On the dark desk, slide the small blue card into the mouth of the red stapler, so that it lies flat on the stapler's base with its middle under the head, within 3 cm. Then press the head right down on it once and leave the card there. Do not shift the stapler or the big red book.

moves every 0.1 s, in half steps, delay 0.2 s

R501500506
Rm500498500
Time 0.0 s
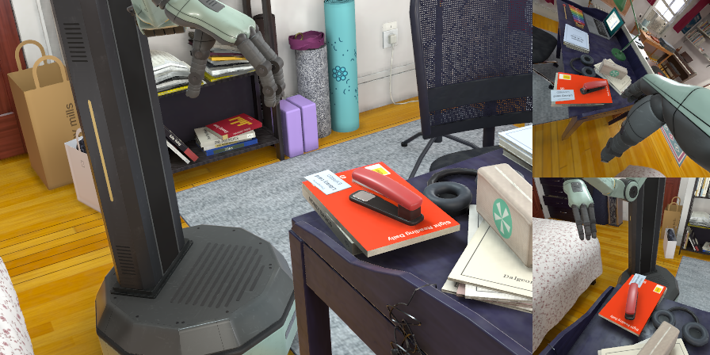C527 R478603521500600500595500470115t519487648i527625649m505626650r484626645e444587605

Ri497500500m500477498r500488501
Ri495500500m501448482r500451492
Ri493500499m502436455r502430465
Rm502453450r503440438
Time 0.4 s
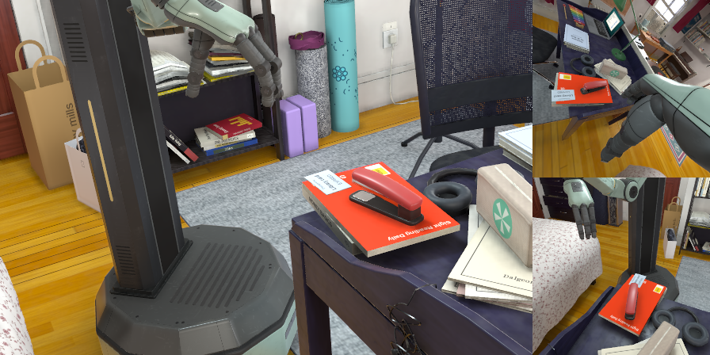C527 R478603520500600500595500470112t519487648i526625649m505611649r484618646e444587605

Rm502480464r504472445
Rm501495486
Rm500498492r500500491
Ri500501500m500500494
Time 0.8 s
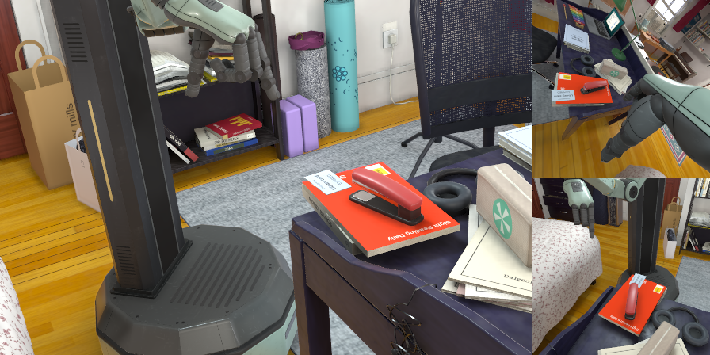C527 R478603520500600500595500470081t520487647i520621650m508553596r487548585e444587605

R506506509500504500500t500503501i500497500
R513514516500512500500t500507501i500494500
R522528528500522500500t500510501i500491500
R532542539500530500500t500511500i500490500
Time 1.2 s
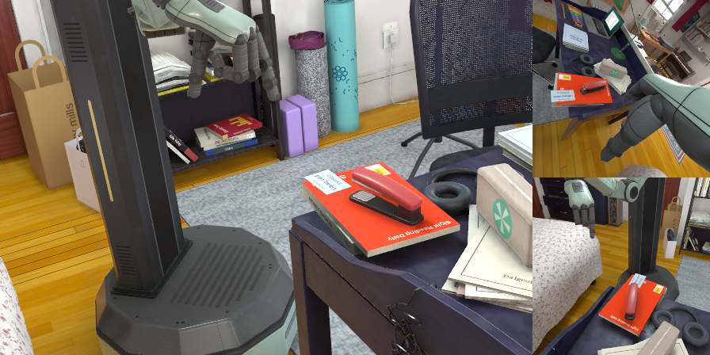C527 R479604521500600500595500468078t520488648i520619650m508553590r487548580e444588606

R537550545500536500500t500510500i500490500
R539550546497540501500t500510500i500489498
R539550546497542501500t500510500i500489492
R538552548500544500500t500510496i500491489
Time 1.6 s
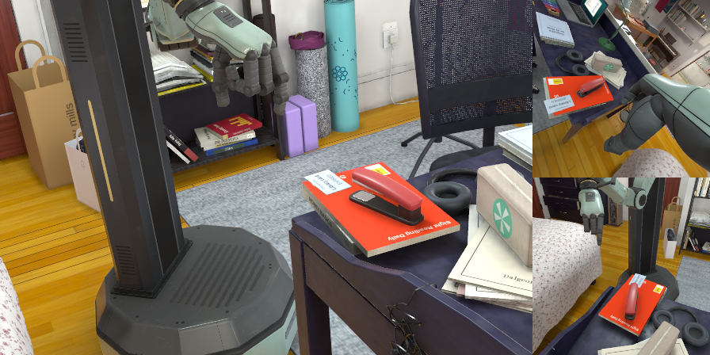C527 R485613529500600500584500446058t520502649i520606650m508553590r487548580e447599617

R540552547500546500500t500511488
R540552547500548500500t501509490i500499499
R539552546500550500500t501510501i501492498m500500498r500500498
R537554545499552502500t500498503i501499497m500499500r500500499
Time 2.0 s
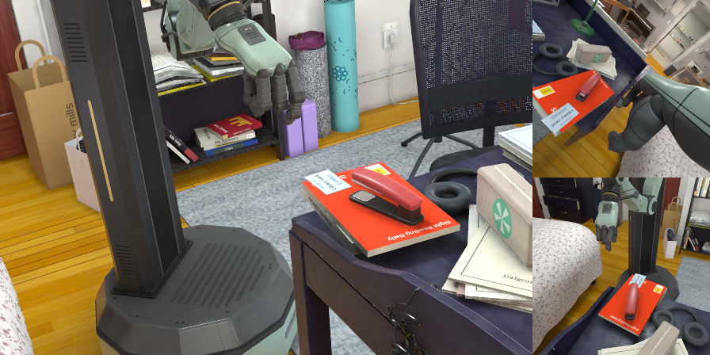C527 R493624539501600500560499420038t520517642i520594639m508553590r487548580e452610635

R537552545499556502500t500500495i500500496m500500501
R537552545498560499500t500506494i500497501m500500499r500500499
R535550541498560499500t500516492i501487499m500500496r500500497
R531548536499562502500t500498497i500502499m500500501r500500501
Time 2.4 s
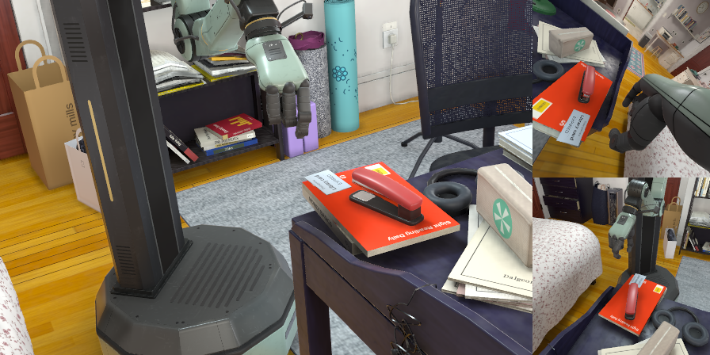C527 R501635549501600499522499402034t521520639i521592637m508552589r487548579e455616650

R529544532499562502500t500498500i500501498m500500501r500500501
R527542531500564500500t500489501i499510500
R524540529500566500500t500495499i500504499m500500501r500500501
R520536524502566501500i500504500
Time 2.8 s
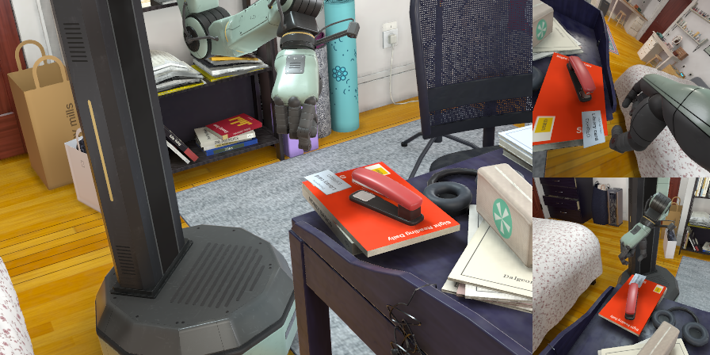C527 R507645556500600498474498403029t521523636i521589636m508553589r487548579e460617656

R516530519502566501500t499499499
R513524513500560500500t499500500
R509518508500552500500
R504512505502542501500
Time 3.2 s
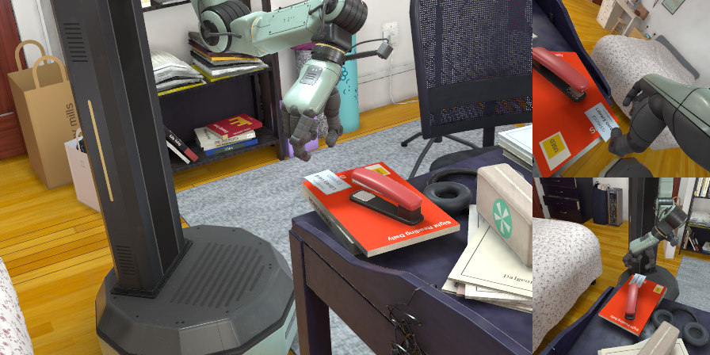C527 R511652561499600498431498428035t520519635i521593636m508552590r487548580e470613652

R502508504502532501500t501500500
R502506504500520500500
R502506501500512500500
hold
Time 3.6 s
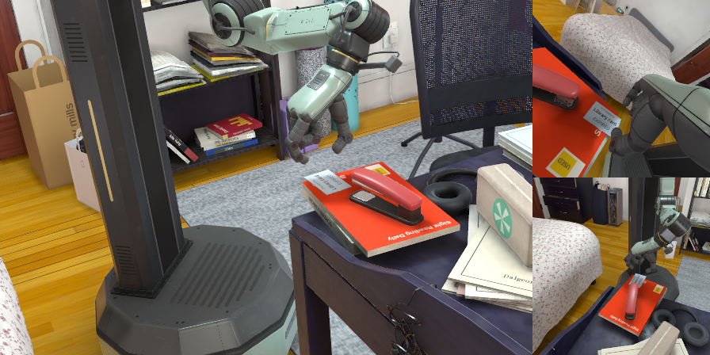C527 R512655562498600499413498452035t520519635i521594636m508552590r487548580e477608646

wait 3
R502502504
hold
R501502506
hold
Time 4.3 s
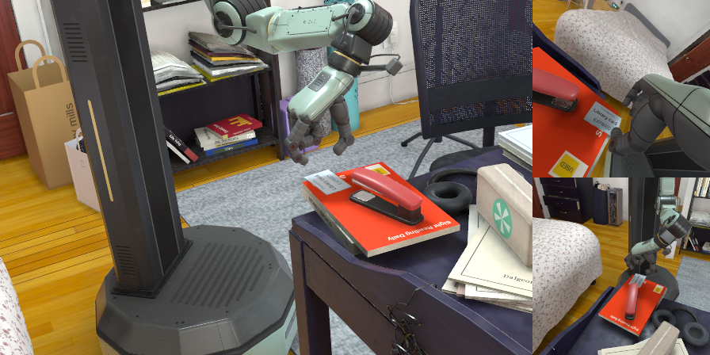C527 R512655561499600499411498455035t521519635i521594636m508552590r487548580e478607645

hold
hold
R503514499
R504526498
R503530499
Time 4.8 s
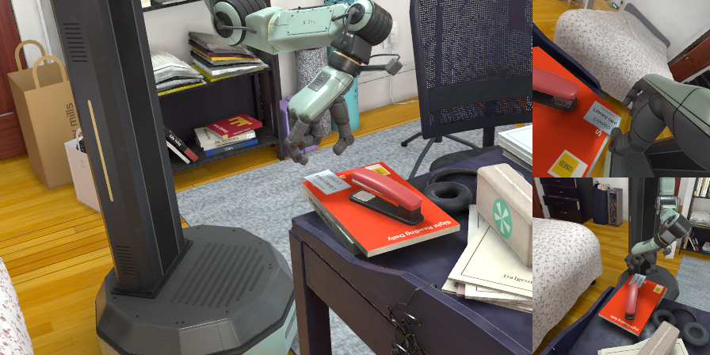C527 R512655562499600499411498455035t521519635i521594636m508552590r487548580e478607645

R503528499
R502528501
R501526503
R501522503
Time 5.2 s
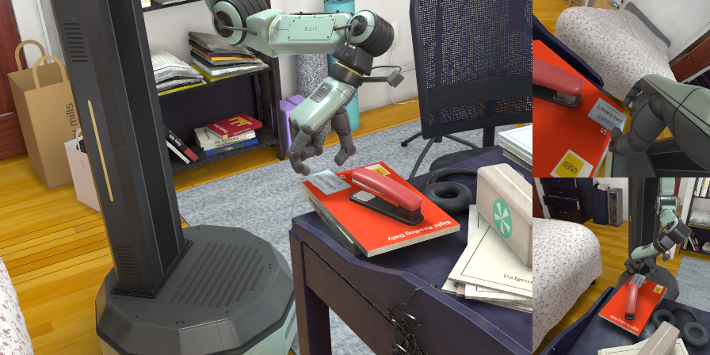C527 R512661561498600499411498455035t521519635i521594636m508552590r487548580e478607644

R501520503
R501516503
R501520503
R501524503
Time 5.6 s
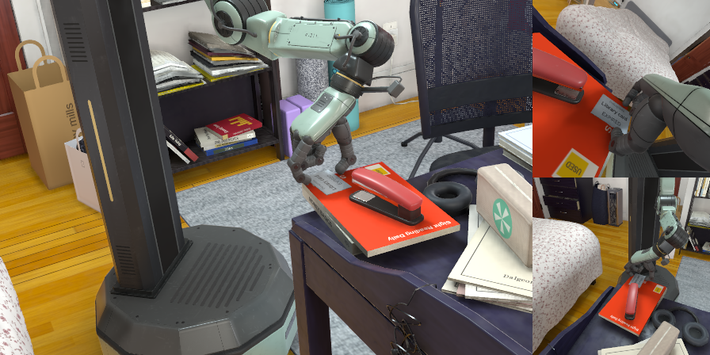C527 R512665561499600499411498455034t520520634i521594636m508552590r487548580e478607644

R499526502t501501497i500497497
R499526502t502504495i501494495
R502524501
Rt502504498i501494498
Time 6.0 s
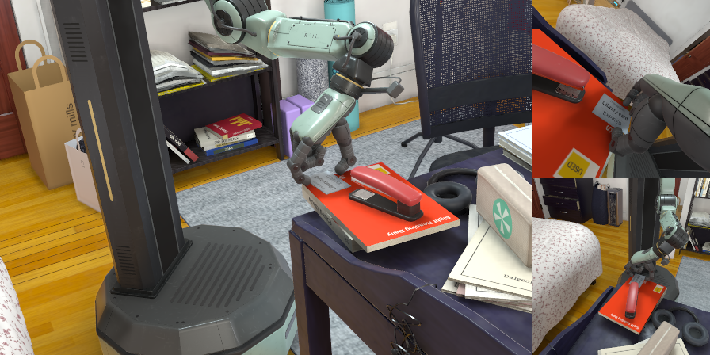C527 R512666561499600499411499455034t520520633i521594635m508552590r487548580e478606644

Rt500499502i500499500
R501512503502500501500t500501503i500496500m500500499r500500499
R501508503t500505502i501492499m500499496r500500496
R501500503t501508500i502490497
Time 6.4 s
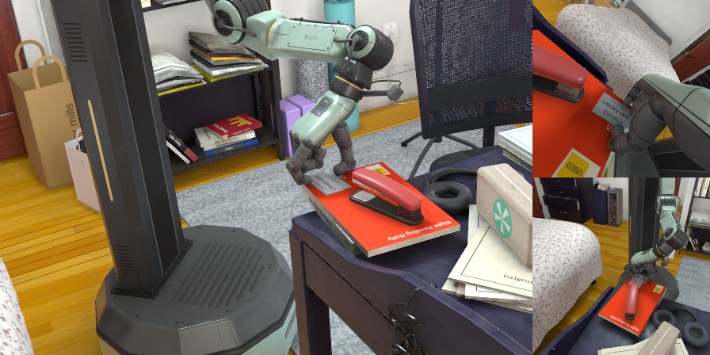C527 R512667561499600498411498455029t521524628i522590630m508552590r487548580e478606644

R502492504t501509500m500500496r500500496
R502486504t501510497i501490497m500500496r500500497
R501480506m500500496r500500497
R502484504m500500496r500500497
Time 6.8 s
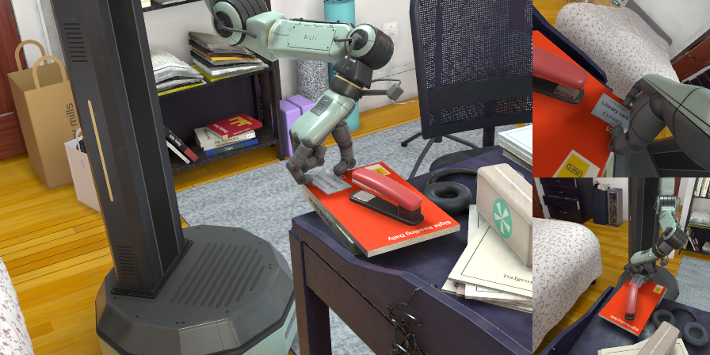C527 R512666561499600499411499455029t521523631i522589630m508552586r487548576e478607644

R502492501m500500496r500501497
R502496501
Rm501500497r500501497
hold
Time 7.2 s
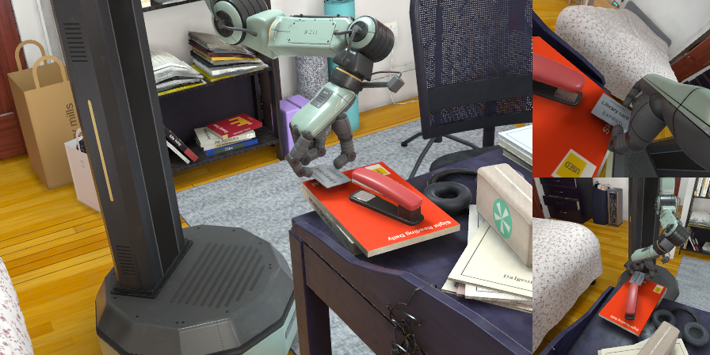C527 R512663561499600499411498455029t521523630i522589630m508552580r487548572e478607644

Rm500501498r500501498
hold
R504502498500498500500m500502498r499502499
R507502490498494499500
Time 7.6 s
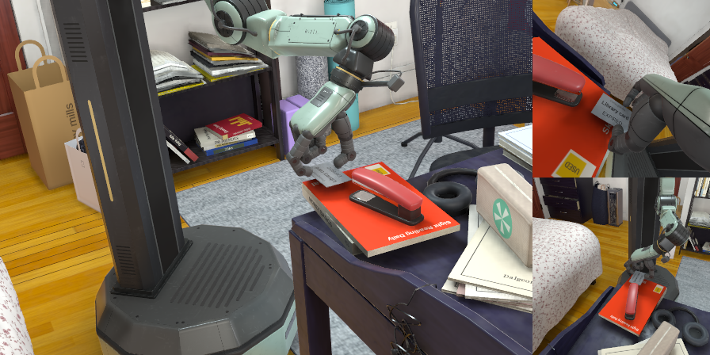C527 R512663561498600499411498455029t521523630i522589630m509552577r487550569e478606644

R515500479496490499500
R522500469494486498500
R528500459493482495500
R532502454493480495500
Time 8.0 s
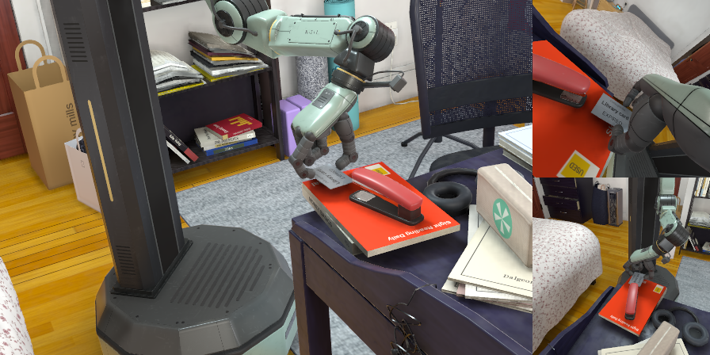C527 R514663558499600498413498451030t521523630i522589630m508554576r486552568e479606643

R530500460495482497500
R526500469497486498500
R520504478497488498500
R517508482498492499500
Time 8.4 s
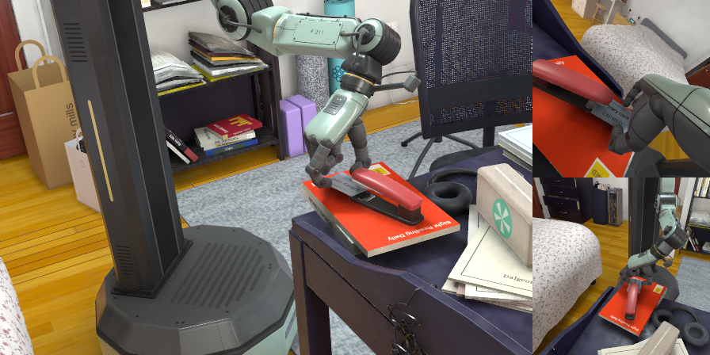C527 R520663548502600494420498440030t521523630i522589630m509554575r486552568e482602639

R512510489500494500500
R508506491
R504504498498498499500
hold
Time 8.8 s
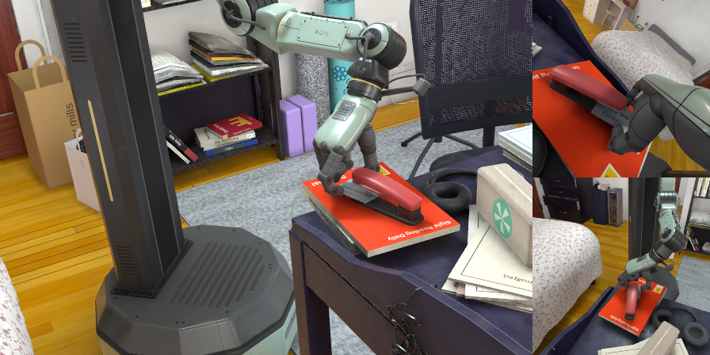C527 R524664543503600494424498435030t521523630i522589630m509554575r486552568e484599636

hold
hold
R501500503t500508497i501493498
R501498503t500503499i500497499
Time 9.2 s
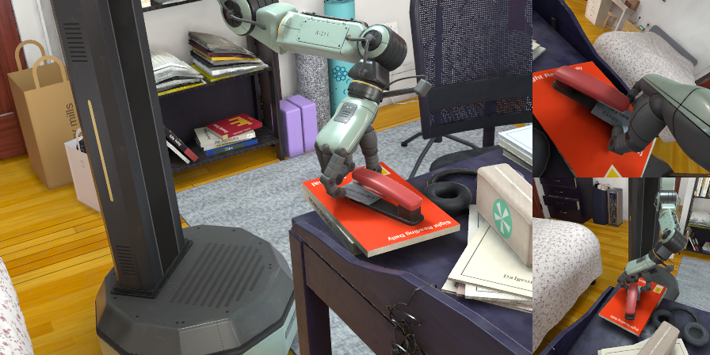C527 R525664543503600493425498434030t521523630i522589630m509554575r486552568e484599636

R501494503t500500501i500501500
R501492503t500499502
R501488503t499498503i499502502m500500501r500500501
R501484503t499497503i499502503m500499506r500498505
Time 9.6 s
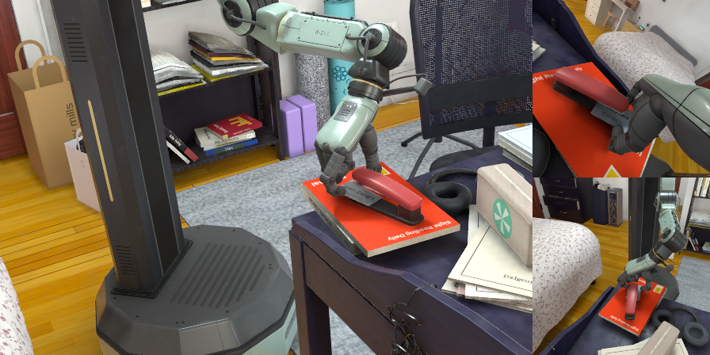C527 R525663542503600493425498434029t521523630i522589630m509554575r486552568e484599636

R501474503t496495508i498504508m500499507r500499506
R501462503t497493512i498505512m499500507r500499506
R502450504t500492513i499508515m499500507r501499506
R505444503t504490509m500499506r501498505
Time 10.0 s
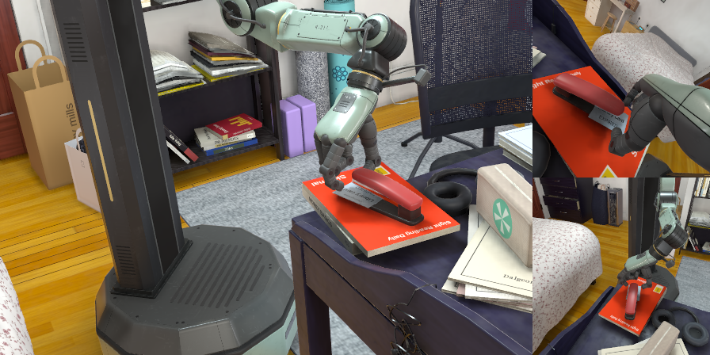C527 R525658542504600493425498434036t519518637i520594637m508553582r486550573e484600636

R513442506501498503500t503494504i500507505m500499505r500499504
R522448508503496502500t502497501i500504501
R535466509505494503500t501499500r500500501
R546482510507492505500
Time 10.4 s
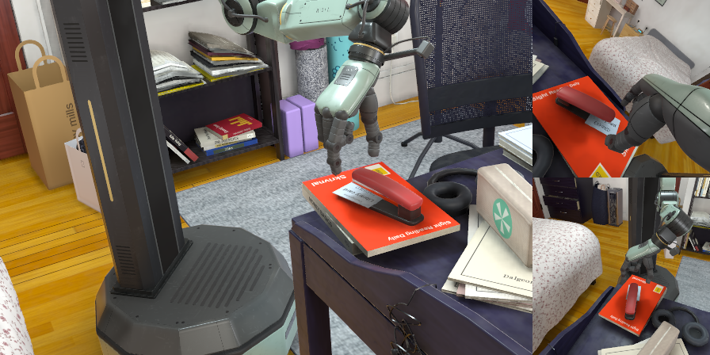C527 R526646543503600494426498433051t521508649i519603650m508552589r486549579e485599636

R545500512507490505500t498499500
R536510511505492503500
R523514509503494502500
R513514506
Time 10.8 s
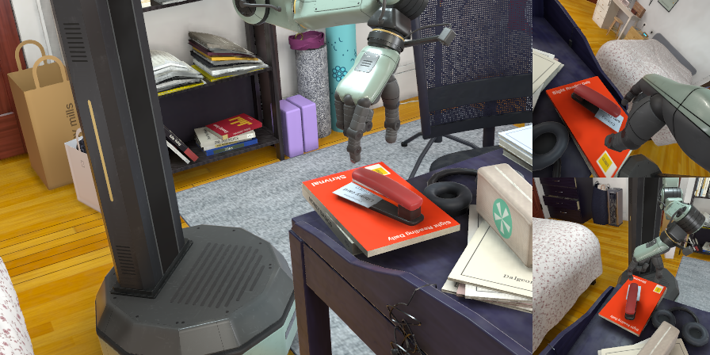C527 R535643545500600499430499429052t521508649i519605650m508552589r487549580e491594634

hold
hold
hold
hold
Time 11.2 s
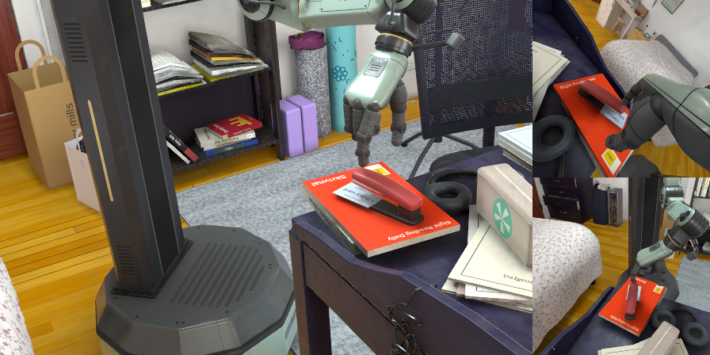C527 R538645546500600500431500427052t520507649i519605650m508552589r487549580e493592634

R501510503
R502518501
R501524503
R501526503
R499530504
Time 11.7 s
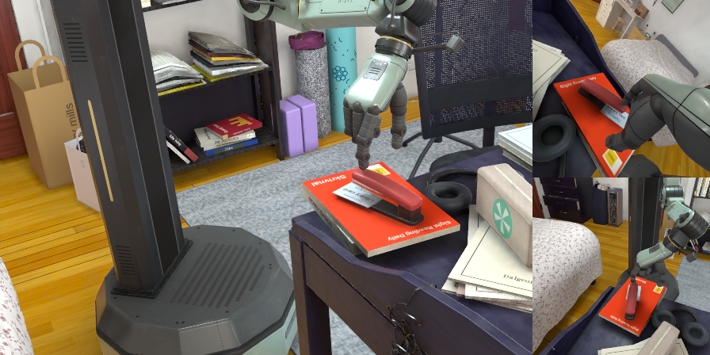C527 R538647546500600500431500427052t520507649i519605650m508552589r487549580e493592634

R501534503
R502536504
R502536504
R501534503i503500501
